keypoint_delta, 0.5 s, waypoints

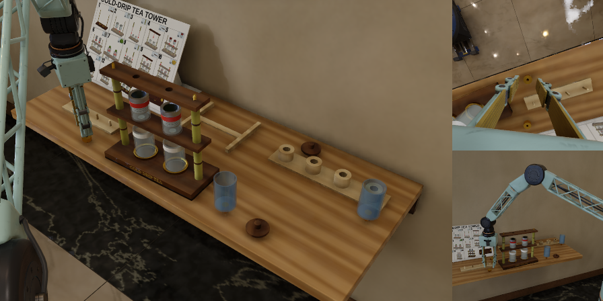R -427 890 1235, 0 100 0, -43 0 90, 51. Base. Camera 957, 0 63 78, 100 0 0

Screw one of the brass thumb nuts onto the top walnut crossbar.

R500540500500499501500499501 B500500500
